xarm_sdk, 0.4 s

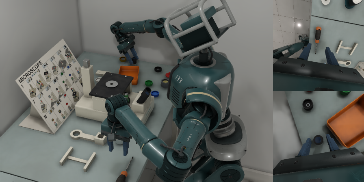R 379 -582 42, -46 20 -86, 39 92 0, 51. L 333 318 176, 1 0 -100, 95 -30 0, 48. Base. Camera 142 1357 1161, 9 -82 -56, -99 -11 -1
right.set_servo_cartesian([379.2, -581.9, 42.5, -180.0, -30.3, 157.1])
right.set_gripper_position(396)
left.set_servo_cartesian([332.8, 317.7, 176.4, 179.7, -0.1, 72.5])
left.set_gripper_position(373)
base.move(0.0, 0.0, 0.0)

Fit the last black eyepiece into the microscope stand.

right.set_gripper_position(1)
